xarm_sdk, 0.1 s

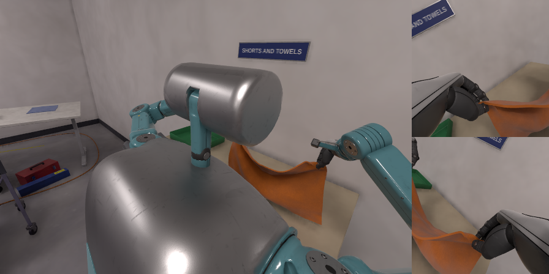R 531 -97 1094, 13 25 -96, 93 32 20, 0, tips 18 43 122, 19 59 125, 3 56 124. L 514 272 1099, 20 -23 -95, -98 -2 -20, 0, tips 16 -42 123, 25 -54 125, 5 -51 124. Base. Camera -110 -242 1438, 60 68 -42, 76 -65 2
right.set_servo_cartesian([530.6, -96.6, 1093.9, 168.0, -11.0, 111.3])
right.set_gripper_position(0)
right.move_thumb(18.1, 42.6, 121.6)
right.move_index(18.9, 59.0, 125.0)
right.move_middle(3.4, 56.0, 124.0)
left.set_servo_cartesian([513.8, 271.8, 1099.2, -167.8, -13.5, -91.4])
left.set_gripper_position(0)
left.move_thumb(16.4, -41.6, 123.2)
left.move_index(24.6, -53.7, 125.0)
left.move_middle(4.8, -51.4, 124.1)
base.move(0.0, 0.0, 0.0)

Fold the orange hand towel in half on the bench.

right.set_servo_cartesian([523.0, -96.2, 1111.3, 167.4, -11.3, 112.4])
right.move_thumb(18.4, 62.8, 111.9)
right.move_index(19.6, 39.9, 116.9)
right.move_middle(4.2, 48.6, 120.4)
left.set_servo_cartesian([505.5, 276.1, 1114.5, -167.3, -12.9, -91.8])
left.move_thumb(18.5, -66.8, 111.0)
left.move_index(19.3, -35.7, 116.1)
left.move_middle(4.6, -44.2, 119.9)
base.move(0.0, 0.2, 0.0)
